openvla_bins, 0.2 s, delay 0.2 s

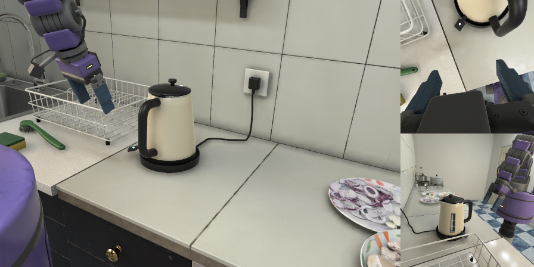R -261 -79 797, 18 76 62, 77 29 -57, 92. Camera 455, 4 -92 -39

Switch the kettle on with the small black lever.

128 128 128 128 128 128 254
